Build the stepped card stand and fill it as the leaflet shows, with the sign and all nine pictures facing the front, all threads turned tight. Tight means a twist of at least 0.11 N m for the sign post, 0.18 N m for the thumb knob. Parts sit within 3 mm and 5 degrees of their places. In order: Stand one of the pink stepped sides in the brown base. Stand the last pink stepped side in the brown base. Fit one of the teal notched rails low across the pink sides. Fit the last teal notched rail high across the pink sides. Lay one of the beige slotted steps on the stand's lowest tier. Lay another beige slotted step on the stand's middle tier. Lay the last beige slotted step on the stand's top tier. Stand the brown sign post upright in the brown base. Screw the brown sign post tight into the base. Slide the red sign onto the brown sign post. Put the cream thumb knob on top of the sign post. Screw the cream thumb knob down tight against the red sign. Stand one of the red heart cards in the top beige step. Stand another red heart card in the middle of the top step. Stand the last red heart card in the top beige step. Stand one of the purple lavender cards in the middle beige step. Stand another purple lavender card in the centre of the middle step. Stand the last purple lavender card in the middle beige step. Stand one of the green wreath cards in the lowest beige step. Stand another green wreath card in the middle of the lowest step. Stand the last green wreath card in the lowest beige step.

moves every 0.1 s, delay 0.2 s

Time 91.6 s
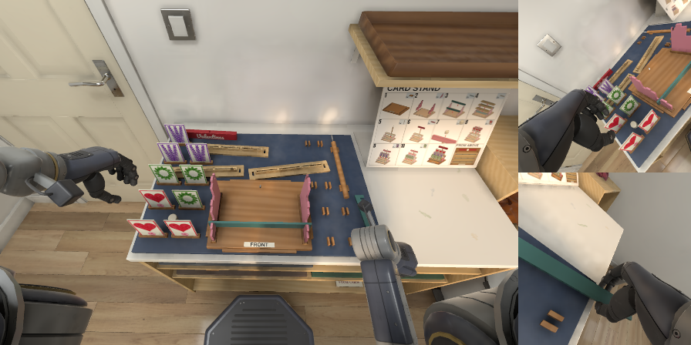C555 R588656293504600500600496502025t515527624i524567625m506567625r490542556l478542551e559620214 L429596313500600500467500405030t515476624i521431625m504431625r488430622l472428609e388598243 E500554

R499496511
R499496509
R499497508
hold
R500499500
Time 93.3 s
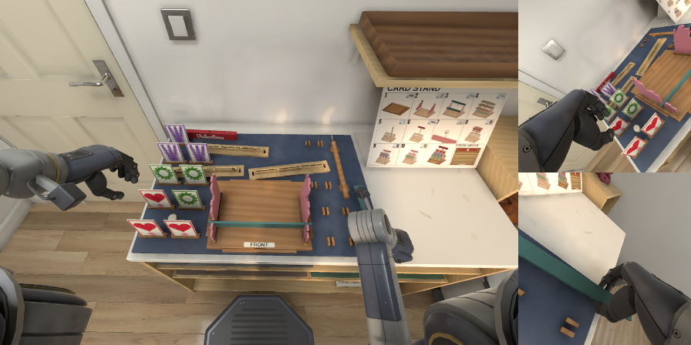C555 R587654300504600500600496502025t515527624i524567625m506567625r490543556l478542551e557624223 L430595315500600507467506406025t515472624i521432625m504432625r488431622l472429609e390600243 E500554

L511492512518502500500
L511493512518502501500e531526493
L512493512518502501500e536528493
L512493512518502501500e542527492
L511493512518502501500
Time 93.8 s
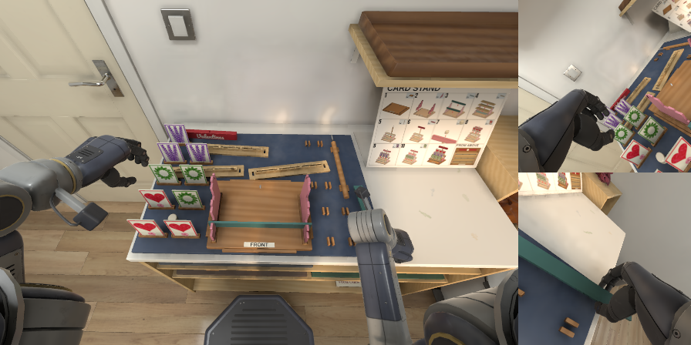C555 R587654300504600500600496502025t515527624i524567625m506567625r490543556l478542551e557624223 L435591323499593537463534413028t515474624i521432625m504431625r488431622l472429609e401611239 E500554

L511494512518502501500
L510494511515501501500
L509495509513501500500e550513498
L508496509512502501500e542508494
L509493509514502502500e516500485
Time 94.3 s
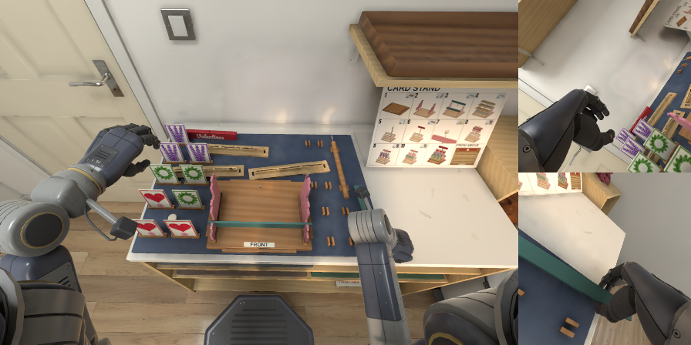C555 R587654300504600500600496502025t515527624i524567625m506567625r490543556l478542551e557624223 L441587331500576565460559430028t515474624i521432625m504431625r488431622l472429609e427624235 E500554

L512493509514502502500e492494475
L519494508514501503500
L529492507514502506500
L539491503512502509500
L547490498508501511500
